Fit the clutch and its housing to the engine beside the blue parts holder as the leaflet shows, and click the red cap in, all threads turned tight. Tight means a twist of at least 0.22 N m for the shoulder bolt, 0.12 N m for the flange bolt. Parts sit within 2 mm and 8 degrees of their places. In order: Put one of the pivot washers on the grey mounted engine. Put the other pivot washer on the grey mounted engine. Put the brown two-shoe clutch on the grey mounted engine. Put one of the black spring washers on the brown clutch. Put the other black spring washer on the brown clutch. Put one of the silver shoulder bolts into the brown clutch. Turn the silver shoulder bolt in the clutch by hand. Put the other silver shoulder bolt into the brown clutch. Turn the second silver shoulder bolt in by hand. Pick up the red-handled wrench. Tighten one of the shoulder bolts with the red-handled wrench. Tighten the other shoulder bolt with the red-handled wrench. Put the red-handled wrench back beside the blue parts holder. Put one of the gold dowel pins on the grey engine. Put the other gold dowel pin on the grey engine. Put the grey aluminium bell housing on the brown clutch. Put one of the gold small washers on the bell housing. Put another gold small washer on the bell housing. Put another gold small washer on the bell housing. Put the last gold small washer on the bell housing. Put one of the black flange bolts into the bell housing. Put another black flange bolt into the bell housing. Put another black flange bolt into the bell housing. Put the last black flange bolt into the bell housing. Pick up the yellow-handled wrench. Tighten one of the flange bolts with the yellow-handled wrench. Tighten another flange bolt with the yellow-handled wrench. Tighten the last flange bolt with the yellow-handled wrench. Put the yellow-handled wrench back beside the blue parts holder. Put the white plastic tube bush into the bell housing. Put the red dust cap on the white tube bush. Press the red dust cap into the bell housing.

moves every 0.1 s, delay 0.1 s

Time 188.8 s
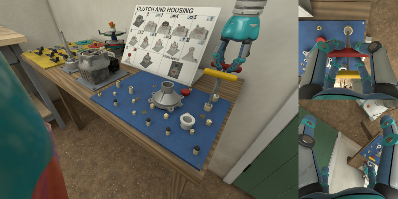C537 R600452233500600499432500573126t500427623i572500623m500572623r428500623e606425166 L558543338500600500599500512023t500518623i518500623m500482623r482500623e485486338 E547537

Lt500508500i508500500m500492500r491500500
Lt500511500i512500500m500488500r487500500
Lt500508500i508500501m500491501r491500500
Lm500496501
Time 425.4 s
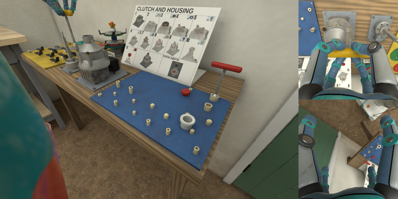C537 R600452233500600499432500573126t500427623i572500623m500572623r428500623e606425166 L431513378500600500400500494018t500515622i516500622m500484622r484500622e391446317 E547537

L500500499499555501500i476505485r524505485
L500500500500555500500i476505485r524505485
L500500500500555500500i476505485r524505485
L500500499499556500500i476505485r524505485
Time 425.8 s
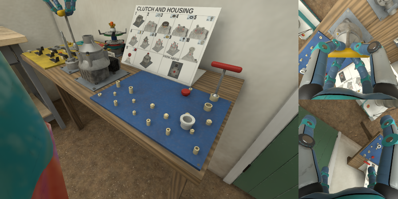C537 R600452233500600499432500573126t500427623i572500623m500572623r428500623e606425166 L431513378500600500426500568018t500515622i516500622m500484622r484500622e391446318 E547537

L500500499499556501500i476505485r524505485
L499500500500556501500i476505485r524505485e499504501
L499500499499556500500i476505485r524505485
L500500499499555500500i476505485r524505485
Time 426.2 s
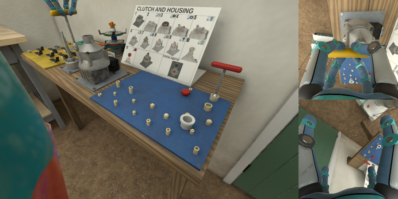C537 R600452233500600499432500573126t500427623i572500623m500572623r428500623e606425166 L431513378500600500500500600018t500515622i516500622m500484622r484500622e391446318 E547537

L499500499499555500500i476505485r524505485
L499500500500556500500i476505485r524505485
L499500500500556501500i476505485m499522487r524505485
L499500499500555501500i476505485m499522487r524505485
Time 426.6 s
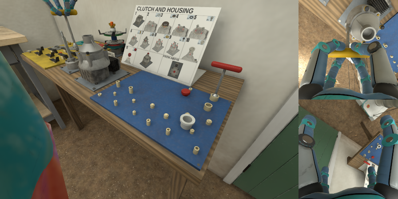C537 R600452233500600499432500573126t500427623i572500623m500572623r428500623e606425166 L431513378500600500573500568018t500515622i516500622m500484622r484500622e391447318 E547537

L500500499499555500500i476505485m499523487r524505485
L500500500499556500500i476505485r524505485
L499500500500556501500i476505485r524505484e499504501
L499500500500555501500i476505485m499523486r524505485
